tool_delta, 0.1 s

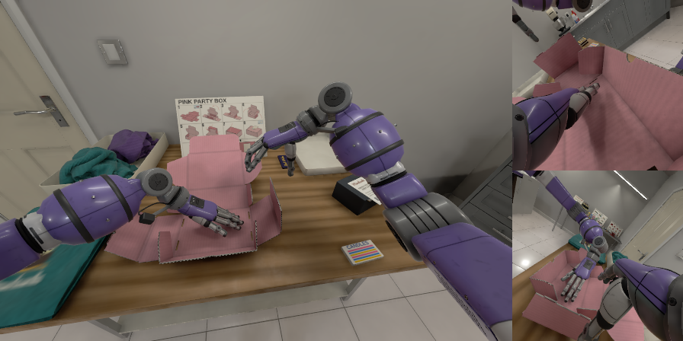R 39 273 380, -19 98 -1, -98 -19 -5, 96, tips 16 -12 123, 21 105 125, 4 106 125, -12 107 121. L -152 466 317, -4 100 -1, -99 -4 -13, 30, tips 56 -104 74, 27 -144 97, 4 -153 102, -17 -142 102. Base. Camera 462, 0 59 81, 100 0 0

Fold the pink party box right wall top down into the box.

R499500501502500500500t500500500i500501500m500500500r500500501 L500499523500500500499t501500500i500501501m500501501r499497496 B500500500
